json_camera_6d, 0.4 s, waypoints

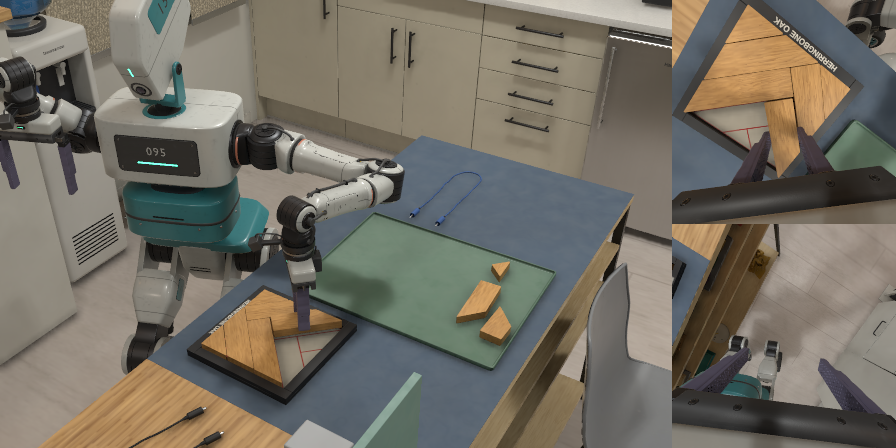R -645 -86 1706, 1 83 55, -98 -10 17, 128. L -73 195 1649, 1 83 56, -20 -55 81, 48. Base. Camera 1120, -1 -83 -55
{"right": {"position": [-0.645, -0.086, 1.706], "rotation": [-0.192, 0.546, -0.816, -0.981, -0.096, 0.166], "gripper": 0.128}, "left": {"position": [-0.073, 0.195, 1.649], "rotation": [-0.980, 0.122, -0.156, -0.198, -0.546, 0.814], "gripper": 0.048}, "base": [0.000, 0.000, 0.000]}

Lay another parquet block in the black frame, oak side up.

{"right": {"position": [-0.645, -0.086, 1.706], "rotation": [-0.192, 0.546, -0.816, -0.981, -0.096, 0.166], "gripper": 0.128}, "left": {"position": [-0.075, 0.196, 1.652], "rotation": [-0.980, 0.122, -0.157, -0.198, -0.545, 0.814], "gripper": 0.038}, "base": [0.000, 0.000, 0.000]}
